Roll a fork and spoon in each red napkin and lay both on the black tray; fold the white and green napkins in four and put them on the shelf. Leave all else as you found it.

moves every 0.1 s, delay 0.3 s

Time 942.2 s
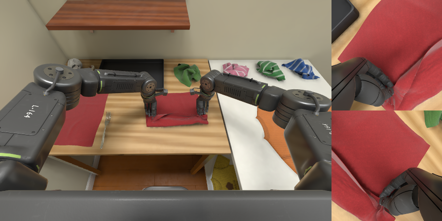C557 R545655345504576435496565576000t515541602i518548605m503541602r490542602l477544592e588578299 L486655342505576436500436424000t514460602i517450606m503455604r489457602l477456592e433567310 E500557

hold
hold
Rt503527483
Rt501520489i499484493m500499500r500501500l500501500 Lt501491496i500512496m501502499r500499500l500499500
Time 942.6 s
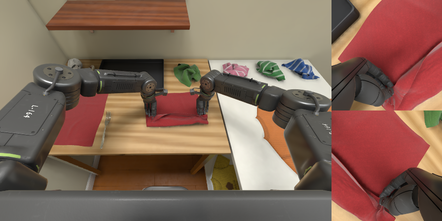C557 R545655345504577436496564577000t515541602i518548605m503541602r490542602l477544592e588578299 L486655342505577436500436423000t514460602i517450606m503455604r489457602l477456592e433567310 E500557

Rt499503498i499493498m500504502r500505500l500504500 L500499499t500502500i500506498m500498500r500495500l500496500
R499499499t498490502i499500500m500508503r500508500l500506500 Lt499510502i500502499m500496501r500493500l501496499
Rt498488503i498501500 Lt499511502i500501499l500495500
Rt499487503l500505500 L500499499t499510502m500497501l499495500
Ri500502500m500503501r500502500 Li500496500m500496500r500496500l499494500
R500498499t500496500i500503500m500503501r500503500l500504500 L500498499
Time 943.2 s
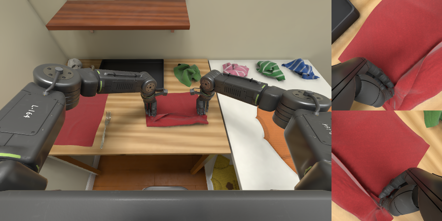C557 R545655345504577436496564577000t513537603i518548606m503546604r490547602l477548592e588578299 L486655342505577436500436423000t513465603i517452605m503452604r489452602l478453592e433567310 E500557

Rm500503500 Lm500498500
Rt500500499
hold
hold
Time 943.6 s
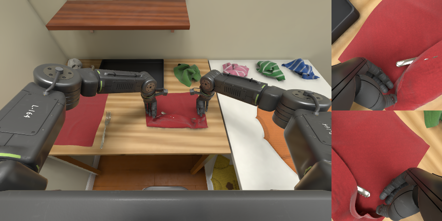C557 R545655345504577436496564577010t512527605i518550605m503550605r490550602l477552592e588578299 L486655342505577436500436423011t513473604i517449605m503449605r489448602l477447592e433567310 E500557

Rt500498500i500503500m500503500r500503500l500503500 Lt500503500i500497500m500497500r500498500l500497500
R499499499t500497500 L499499499
L500498499
hold
Rt500497500i500503500m500502500r500502500l500503500 Lt500503500i500497500m500497500r500497500l500497500
R500498499m500503500r500503500e498496503
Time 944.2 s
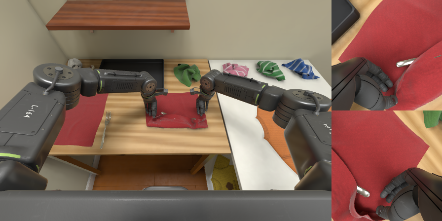C557 R545654345504577436496564577016t512525604i518554605m503554605r490555602l477556592e588578299 L486654342505577436500436423017t512475604i517446605m503446605r489446602l477444592e433567310 E500557

Re498495504 L499498500t500503500r500496500l500497500
R500497499t500496500i500503500m500504500r500504500l500503500 Lt500504500i500497500m500497500r500496500l500497500
R499497500t500497500m500502500r500502500 L499497501l500497500
R500495502t500496500i500504500m500504500r500504500l500504500 L500495503t500504500i500496500m500496500r500496500l500496500
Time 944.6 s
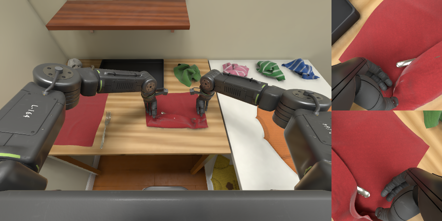C557 R545654345504577436496564577021t512523604i518556605m503556605r490556602l477558592e588577299 L486654342505577436500436423022t512477604i517443605m503443605r489444602l477441592e433567310 E500557

R500492505501500500500m500502500r500502500 L500492506501500500500
R501488508502500500500t501496500i500504500m500504500r500504500l500504500 L499488510502500500500t500504500i500496500m500496500r500496500l500496500e504492502
R501485510504500500500t501498500i500502500m500502500r500502500l500502500 L498485513504500500500
R502483510505500501500t500496500i500504500m500504500r500504500l500504500 L497483512505500500500t500504500i500496500m500496500r500497500l500496500
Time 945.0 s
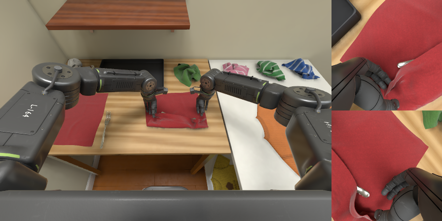C557 R545653346504577436496564577029t512519604i518560606m503560605r489561602l477562592e588575300 L486653343505577436500436423030t512482604i517439605m503439605r489439603l476437592e433566310 E500557

R502483507506500501500i500502500m500502500r500502500l500502500 L497482509506500500500i500498500m500498500
R502482501508501501500t500495500i500505500m500505500r500505500l500505500 L497483502508500499500t500504500i500496500m500496500r501496500l500496500
R503482494512501502500t500498500i500502500m500502500r500502500l500502500 L497482495512499499500i500498500m500498500r501497500l501498500
R503481486516501503500t500495500i500505500m500505500r500505500l500504500 L496482487516499499500t501505500i500496500m500496500r500496500l501497500
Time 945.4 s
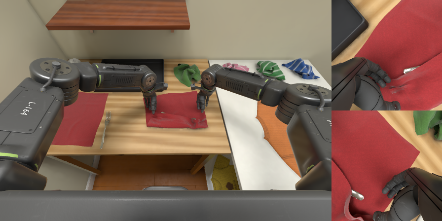C557 R546648349503580439496561579036t513515604i518564606m503564605r489564602l477566592e589573300 L486648348505580440500439420038t512486604i517435605m503435605r489435603l476433592e433562311 E500557

R504481481520502504500t500498500i500502500m500502500r500502500l500502500 L496481481520499498500t501502500i500498500m500498500
R505481477522502505500t500495500i500505500m500505500r500505500l500505500 L496481477522499497500t500504500i500496500m500496500r500496500l500498500
R505483477522502505500t500498500i500502500m500502500r500502500l500502500 L496483476523499497500t500502500i500498500m500498500r500498500l500498500
R503486479519501504500t500496500i500504500m500504500r500504500l501501500 L497486479520499497500t500504500i500496500m500496500r500497500l500496500
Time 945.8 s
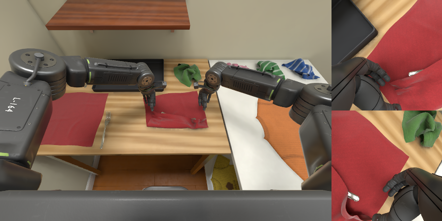C557 R547643348501588452495548588044t512511604i518568606m503568605r489569602l477570592e600570294 L485642347506588453500452412046t512490604i517432605m503432605r490431603l477429592e425554309 E500557

R502489483516500504500l501502500 L498489483516500498500l500497500e486495494
R501493490 L499493490509500498500
R501497495504500501500 L499496495504500499500
hold
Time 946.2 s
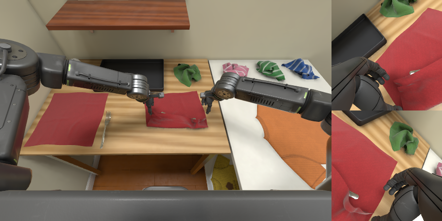C557 R548637342495597476495523597052t512507604i518572606m503572605r489572602l477573592e611568284 L484637341510597477500477403053t513493604i518428605m503428605r489428603l477425592e416550307 E500557

hold
R499499499500500500500
R498499498t500499500 L500500499t500502500i500498500m500498500r500497500l500498499
R496501496503500500500 L504502500
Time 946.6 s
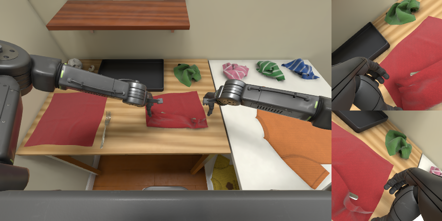C557 R549636340494598482495518598054t512506604i518573606m503573605r489574602l478574592e612568282 L483636339511598483500483402055t513494604i518427605m503427605r489427603l477425592e416550306 E500557

R494503494505501500500t500498500i500502500m500501500r500501500l499503499 L508506501
R491506491508501501500e500505498 L513509502499500501500t500504500i500496500m500496500r500496500l499495498
R488507488510502501500t500498500i500502500m500502500r500502500l499504499 L516511503t500502500i500498500m500498500r500498500l499496499
R486508487512502501500m500502500r500502500 L519512504t500507500i500493500m500493500r500494500l500494498
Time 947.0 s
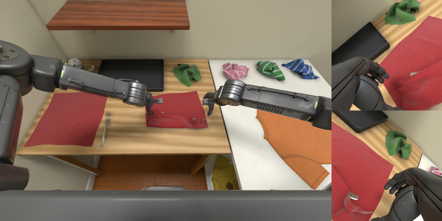C557 R548637340494598484495516599055t512505604i518573606m503573605r489574602l478574592e612569282 L484636339511598483500482402058t513496604i518425605m503425605r489425603l477425592e417551307 E500557

R484509485513502501500t500497500i500502500m500503500r500503500l500504499 L521513504499500500500t500502500i500498500m500498500r500499500l500496499
R484509485513502501500 L521515504t500507500i500494500m500494500r500494499l500494497
R484510485514502501500i500502500m500502500r500502500l500502499 L521515504499500501500t500502500i500498500m500498500r500498499l500497499e527510507
R485511486514501501500 L519516504t500507499i500494500m500493500r500492500l499494497
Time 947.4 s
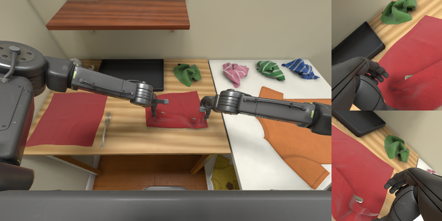C557 R544639337493600496497504600059t512504604i518575606m503575605r489576602l477577591e612573280 L490640341510598481500481402068t513501604i518420605m503420605r489420603l477421590e424554309 E500557

R487512487514501501500t500499500 L517515504t500502500i500498500m501497500r500497500l500497499
R490512489514501501500 L512515502499500500500t500506499i500495499m501494500r500494500l500495497
R492513490513501501500 L508514501
R495515492513500500500 L504514500
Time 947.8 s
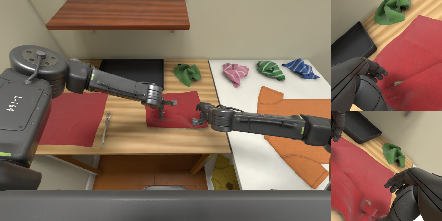C557 R539642333492599510499489599063t512501604i518577606m503577605r489578602l477577591e611578279 L496645342509598480500480402076t513505604i518416605m503417605r489416602l477417588e430557311 E500557

R497517494512500500500 L501514499
R499519496512500500500 L500514499l499498499
R500520496511500500500e492515494 L499514498
R500518497509500500500 L499512498
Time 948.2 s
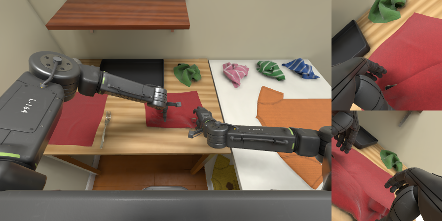C557 R536647330491596528500472596064t512501604i518577606m503578605r489578602l477577591e609586275 L500651343509597479500479402081t512510603i518411604m504411605r489410602l477414587e435562312 E500557

R499514497507500500500 L499509497
R499508499 L499505495501500500500
R499503500502500500500t500501500 L499502493
R500500503 L499500489
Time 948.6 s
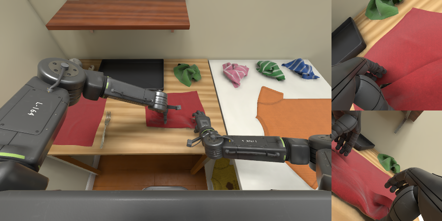C557 R536654330491591540500460592064t512501604i518577606m503578605r489578602l477577591e606591273 L500656343509597479500479402081t512511603i518411604m504411605r489410602l476412586e436566311 E500557

R499500505i500499500m500499500r500499500l499502499 L499500486501500500500
R499500506 L499500483e499500500
R499499507t500501500r500498500l500501500 L500500481502500500500
R500499507t501506500m500499500r500499500 L500500481
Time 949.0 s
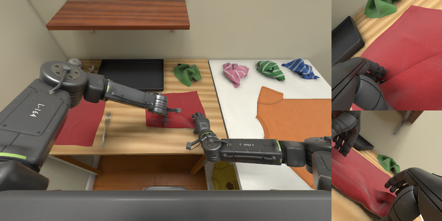C557 R536656330491590542500458591063t512501604i518577606m503578605r489578602l477577591e606592273 L500657341509598480500480402081t512511603i518411604m504411605r489410602l476412586e436566311 E500557

R500499507t500501500i500499500r500499500 L500499481502500500500
R500500505 L499500484
R499500504 L499500487
L499500492
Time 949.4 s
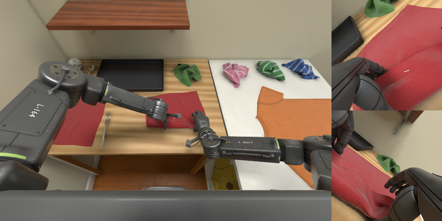C557 R536656333491590542500458591060t513504604i518577606m503577605r489577602l477577591e605592274 L500657335509598482500482402081t512511603i518411604m504411605r489410602l476412586e435567310 E500557

hold
hold
R500499499
hold
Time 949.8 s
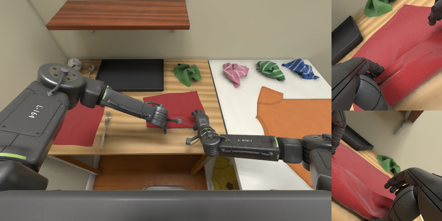C557 R536656335491590542500458591060t512503604i518576606m503576605r489576602l477577591e605592274 L500657331509598483500483402081t512511603i518411604m504411605r489410602l476412586e434567310 E500557

hold
L500497498505500500500t500499500i500501500m500501500r500501500l500501500
L500495498509500500500t500497501i500503501m500503500r500503500l500502501
L500494498514501500500t500493502i500506502m500504500r500508500l500505503
L500493498517500500500t500497501i500503501r500502500l500500501e502506499
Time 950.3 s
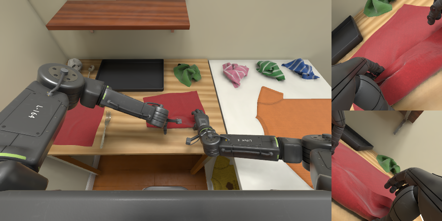C557 R536656335491590542500458591060t512503604i518576606m503576605r489576602l477577591e605592274 L500657331508598483500483402081t512511603i518411604m504411605r489410602l476412586e434567310 E500557

L500494497519500500500t500495501i500503501m499500500r500505500l501504502e505507499
L501495497520500499500t500491502i500504501m500501501
L501498498520500499500t500484502i500507501m500503501
L501500499520500500500t500499499i500500499m500505500r500502500
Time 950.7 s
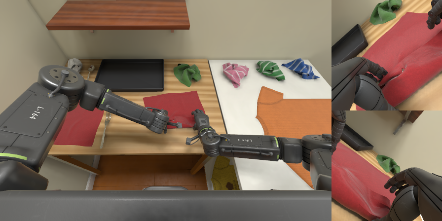C557 R536656335491590542500458591060t512503604i518576606m503576605r489576602l477577591e605592274 L500655331508600499500499400078t513506605i518416606m504414605r489415602l476415588e434569310 E500557

L503503498519500500500i500499498l499499500e521509500
L504505499517501499500t500506498i500499498m500504499r500503500l499501500e560476511
L501502502513501499500t500501499i500503500m500504500e564463513
L498499506t500494500m500502500
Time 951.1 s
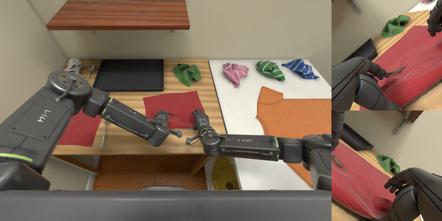C557 R536656335491590542500458591060t512503604i518576606m503576605r489576602l477577591e605592274 L501655332509598520500520402063t513494607i518422607m504417606r489419602l477420590e436573309 E500557

L497498504503499501500t500499500i500502500m500502500
Ll501502501
Ll501501501
L498499499l501501501
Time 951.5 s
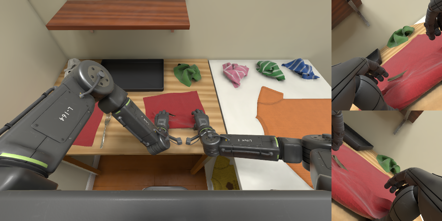C557 R536656335491590542500458591060t512503604i518576606m503576605r489576602l477577591e604592274 L501655333510593536499537407063t513497605i518422606m503421605r489421602l476421590e453565312 E500557

Ll500499500
hold
hold
L500500500501504501500
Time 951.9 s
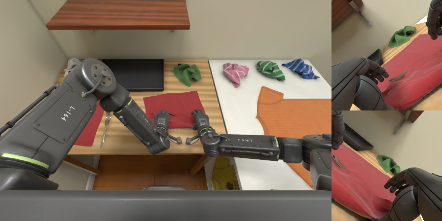C557 R536656335491590542500458591060t512503604i518576606m503576605r489576602l477577591e605592274 L501655333509593537500537407064t513499605i518423605m503422605r489421602l477422591e454565312 E500557

L502500500501508502500r500501500e496500500
L503500500502512502500e492502500
L504501500502513502500i500501500r500501500l500501500e487503500
L503501501502512502500t500499500m500501500e487506499
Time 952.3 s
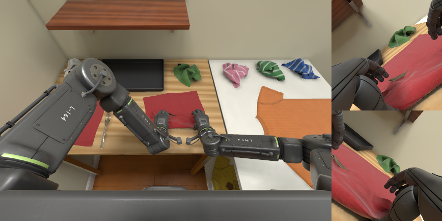C557 R536656335491590542500458591060t512503604i518576606m503576605r489576602l477577591e605592274 L501655333509593537499537407064t513499605i518423605m503422605r489421602l477421590e453565312 E500557

Rt500501500i500499500m500499500r500499500 L503501501502510501500t500498500i500502500m500502500r500502500l500501501
L501501501t500495500i500504500r500506500l500505501e490505499
R499500500t500503500i500499500m500497500r500498500l500498501 L500501501t500499500i500503500m500502500r500502500l500503501e491508498
R500500501t500504500m500499500r500495500l500495501 Lt500497500i500503500r500505500l500505501e490508498
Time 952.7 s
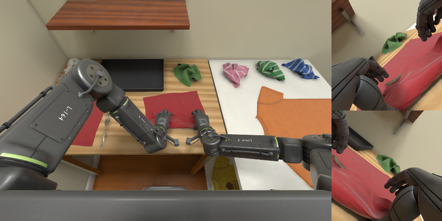C557 R536656335491590542500458591060t512503604i518576606m503576605r489576602l477577591e605592274 L503656334512592537483539409063t513498605i518424605m503423605r489422602l477422590e449566312 E500557

Rt501511500i500496500m500497500r500495500l500495501 L499500502t500490500i500506500m500504500r500505500l499502499e490507498
R500500502t500503500m500496500r500497500l500498500 L499501501t500496500i500502500m500504500r500502500l499498499e491507498
R500500502t500503500i500496500m500495500r500497500l500498500 L498501502t500495500i500504500m500502500r500504500l499502499e491507498
R500501503i500496500m500496500 Lt500499500m500502500r500502500l500499499e492506498
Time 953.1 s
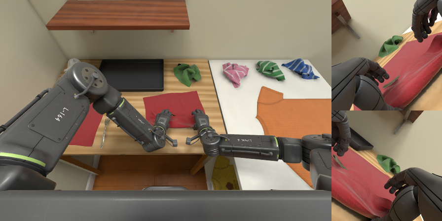C557 R536656335491590542500458591056t513506604i518575606m503574605r489573602l477574592e605592275 L503656334514592537480540410057t513495605i518427605m503425605r489427602l478429593e446569311 E500557

R500501502t500505500i500498500m500499500r500496500l500496500 L498500502t500497500i500504500m500505500r500504500l500504500e491507497
R500501502t500501500m500498500r500498500l500499500 L498501502l500502500e491507497
R500501502t500504500i500495500m500495500r500496500l500496500 Lt500496500i500504500m500505500r500504500l500504500e491507497
R500501503 L498501501t500500499i500501500m500502500l500503500e491508497
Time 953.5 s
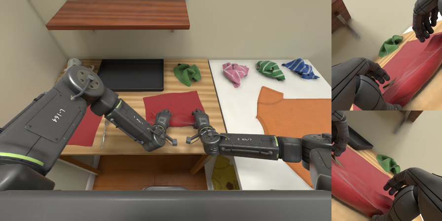C557 R537656336491590542500458591046t513510604i518570606m503569605r489569602l477571592e604592275 L503657335513592537480540410047t513490605i517432605m504428605r489432602l477430592e443571311 E500557

R500500503t500504500i500495500m500495500r500496500l500496500 L499500502t500494499i500503500r500505500l500505500e491507497
R499500503m500499500r500494500l500495500 L499501502t500487498i500507499m500503499r500504500l500504500e492506497
R499501503t500509499i500495499m500498499l500495500 L499501502t500499500i500502500m500502500r500502500l500501500e492507496
R499501503t499503500i500497500m500497500r500498500l500498500 L498501502t500499500i500502500m500505500r500501500l500501500e492507496
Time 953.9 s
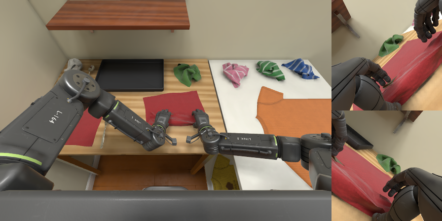C557 R537657337491590542500458591039t513513604i518566606m503565605r489566602l477567592e604592275 L503657336514592537480539410040t513487605i517435605m504434605r489435602l477434592e441573310 E500557

R500501502t500504500i500496500m500498500r500496500l500496500 L498501502t500500501i500502501r500503500l500503500e492508496
R500501502t501511498i500493499m500495500r500496500l500496500 L499501502m500504500e493508496
R500501502t502520494i499488497m500493498r500495500l500495500 L499501502t499500500i500501500m499500500r500504500l500504500e493507496
Rt499499500i500499500m500499500r500501500l500501500 L499500501t500491499i500505499m500503500r500505500l500505500
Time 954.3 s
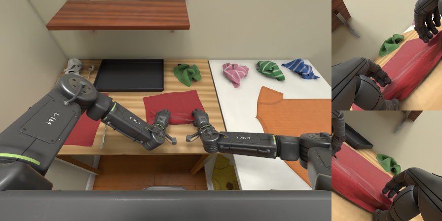C557 R537658339491590542500458591029t513519604i518561605m503562605r489560602l477562592e604592276 L503658337513592537480539410032t513482604i517439605m504437605r489439602l477437592e437576308 E500557

Rt499498501i500500501m500500501r500498500l500498500 Lt501483496i500509498m500505499
Rt499500500i500499500m500499500r500496500l500496500 Lt502479493i500511497m500507498
Rt501510497i500494498m500496499 Lt502483493i500510497m500507498r500503500l501503500
Rt502517494i500491497m500494498r500496500l500496500 Lt501490496i500507498m500505499r500504500l501504500e498503499
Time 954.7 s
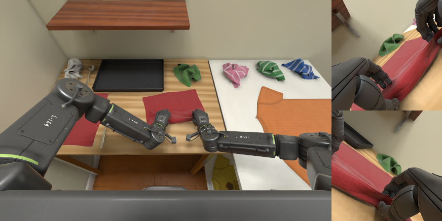C557 R537658340491590542500458591010t514532601i517552604m503557604r489556602l477558592e603593276 L503658338514592537480539410026t513479604i517442605m503439605r489443602l476442592e436578307 E500557

Rt501513496 Lm500504500
R499499500t501509497i500495499 Li500506498r500503500l500503500
R499499500t501508497i499494499m500497500r500497500l500498500 Lt500493498i499507498m500503500r500503500l500502500
Li499508498l500502500
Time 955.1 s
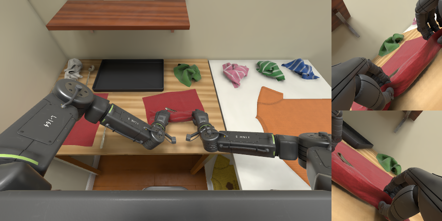C557 R537658339491590542500458591001t514537600i518548603m503554604r489553603l477554592e603593276 L502658338514592537480540410000t514462599i518451603m503448603r489448602l477447592e435578307 E500557

Rt501509497i499492498m500497500r500497500l500497500 L499500499t500492497i499509498m500502500r500502500l500502500
Rt501509496m500497499r500497500 Lt501491497i500510497m500502500r500502500l500503500
Rt501510496i500491497l500497500 Li500510497m500503500r500503500
Rt501511495m501497499r500497500 Lt501490495i500511496l500503500
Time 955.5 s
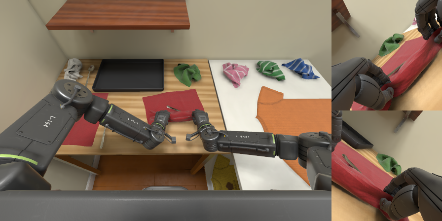C557 R537658340491590542500458591000t514538600i517549604m503551603r489550603l477551592e603592276 L502658338514592537480540410000t514461600i517450604m503451603r490451602l477449592e435578307 E500557

Ri500490497 Lt500489495m500503499r500502500
Li499512496r500502500l500502500
Rm500497499r500499499l500499500
Rm500496499r500499499 Ll500501500
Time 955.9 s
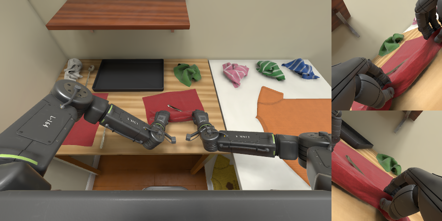C557 R537658340491590542500458591000t514539601i517549604m503550603r489548603l477549592e603592276 L502658338514592537480540410000t515461601i518451605m503453603r489454602l477452592e435578307 E500557

Rt501512495i500489496 Lt501488495i500513496m500502500r500501500l500501500
Rr500499500l500499500
Ri499489496 Li500513495r500501500l500501500
Rm500496499r500499500l500499500 Lt501487494i499514495m501503499r500502500l500502500
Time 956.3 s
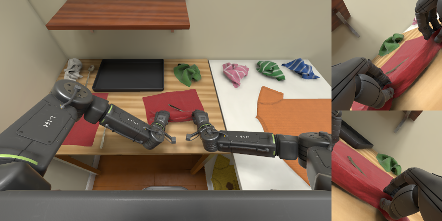C557 R537658340491590542500458591000t514538601i517548605m504549604r489546602l476547592e603592276 L502658338514592537480540410000t514461601i517451605m503455603r490456602l477454592e435578307 E500557

Rt501512494r500499500
Ri499488495
Rt502513494r500499500l501499500 Lt501486493m500503499
Rt501507497i500491497m500497499
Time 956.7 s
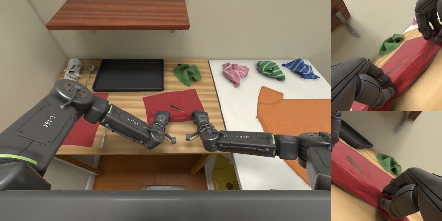C557 R537658340491590542500458591000t513539601i518549605m504549604r489545602l476546592e603592276 L502658338514592537480540410000t515461602i519452606m504455603r489457602l477456592e435578307 E500557

R500499500499500500500t500500501i500495499m500499500 L500499500499500500500e497501499
R500496501496500500500t500499501r500499500 L499496502496500501500e494499499
R500494503491500500500 L499494503492500501500e490494500
R499491506487500500500t501503499i500495498m500499500r500499500l500499500 L499491505488500500500i498514494e488490501
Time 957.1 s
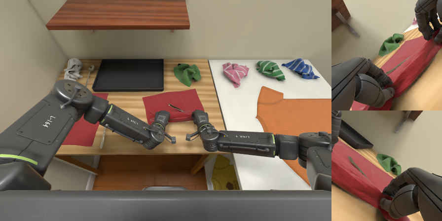C557 R537658340491590542500458591000t513539601i518549605m504548604r489544602l477546592e603592276 L502658338514592537480540410000t515461602i519452606m504456604r490458602l477457592e434578307 E500557

R499490508484500500500t501504498i500495498r500498499 L499489506485500500500e489485503
R499489508482500501500t501506498i499494498m500498500 L500489508483500500500e493481505
R499490508481500501500t501507498m500498499 L499490508482501500500e497477507
R499491508481499501500t501508497i499493498 L500491508482501500500e499476507
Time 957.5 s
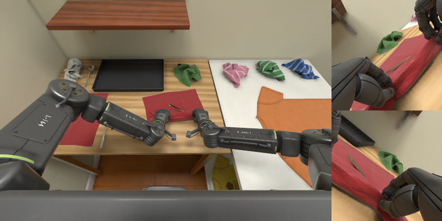C557 R537656341491594532500468595000t513537603i518547605m504548605r489543602l477545592e604588279 L502657339513595528479530407000t515461602i519452606m504456604r490458602l477457592e431576307 E500557

R500492509481500501500t501509496i500492497m500498499 L500492508482500500500e504474508
R500493510481500502500t502511496i500491497m500497499l500499500 L500493509481500500500
R500494510481500502500t502512495i499491496r501499500 L499495510481500500500
R500495510481500502500t502513495i499490496 L499495511481500500500e508483505
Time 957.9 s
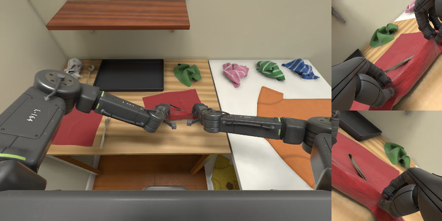C557 R537654343490599510500490599000t513537603i517547606m503547604r489542601l477544592e604582285 L502654341513599507479509403000t515461602i519452606m504456604r490458602l477457592e430568309 E500557

R499496509482500501500t502514494i499489496m500496499e488484519 L499495510483500500500e507490503
R499496507485500501500t502515493m500496498 L499496508485499500500e506496502
R499496505489500501500t502516492i499487495m500495498 L500496505489499499500e504498501
Rt503517492r500499500l500499500 L500498502
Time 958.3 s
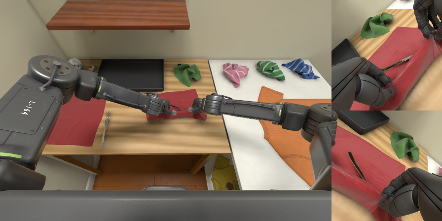C557 R537652346488598487500513599000t513538603i518547605m503547605r490541601l477544592e601576291 L502652345512598484479487403000t514461602i519452606m504456604r490458602l477457592e433561311 E500557

Rm501495498 L500498500497500500500
hold
hold
Rr500499500 L499500498
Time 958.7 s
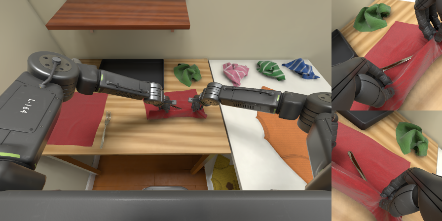C557 R537651348487596475500525597000t513538603i518547606m503546605r490541601l477543592e599574293 L503651346513595472479476405000t514461602i519452606m504456604r490458602l477457592e434560311 E500557

hold
hold
R499500497502500500500 L499500495502500500500
R499500493504500500500 L499501490505500500500
